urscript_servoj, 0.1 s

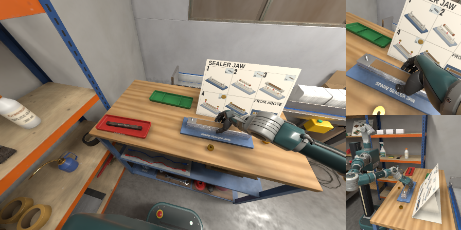R joints 74 68 -84 126 49 -52 77, 502 -130 63, 5 35 -94, 100 1 6, 47, tips 15 16 124, 21 78 126, 4 78 126, -13 77 122, -27 79 109. Torso joints 600. Base. Camera 129 13 519, 65 14 -75, 21 -98 0
servoj([1.2885, 1.1784, -1.4715, 2.2019, 0.8467, -0.9007, 1.3372])
rq_move(129)
set_thumb([0.015, 0.016, 0.124])
set_index([0.021, 0.078, 0.126])
set_middle([0.004, 0.078, 0.126])
set_ring([-0.013, 0.077, 0.122])
set_little([-0.027, 0.079, 0.109])
set_torso([0.600])
set_base([0.000, 0.000, 0.0000])

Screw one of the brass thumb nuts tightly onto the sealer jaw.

servoj([1.2968, 1.1811, -1.4666, 2.2060, 0.8596, -0.9078, 1.3325])
rq_move(135)
set_thumb([0.015, 0.017, 0.124])
set_index([0.021, 0.076, 0.126])
set_middle([0.004, 0.077, 0.126])
set_ring([-0.013, 0.076, 0.122])
set_base([0.000, 0.000, -0.0003])
